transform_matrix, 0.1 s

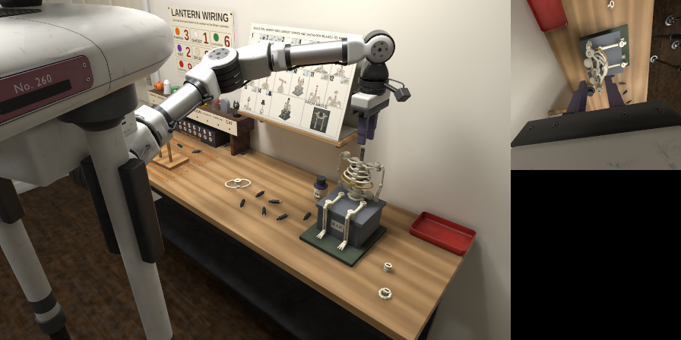R 651 -464 1097, 0 -1 -100, -92 39 0, 32. Base. Camera -227 -495 1482, 81 31 -50, 35 -94 -2
matrix: -0.391 -0.920 -0.004 0.651 -0.920 0.392 -0.011 -0.464 0.012 0.000 -1.000 1.097; gripper: 0.032
base: 0.000 0.000 0.000

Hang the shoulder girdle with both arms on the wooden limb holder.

matrix: -0.391 -0.920 -0.003 0.652 -0.920 0.391 -0.009 -0.463 0.009 -0.001 -1.000 1.089
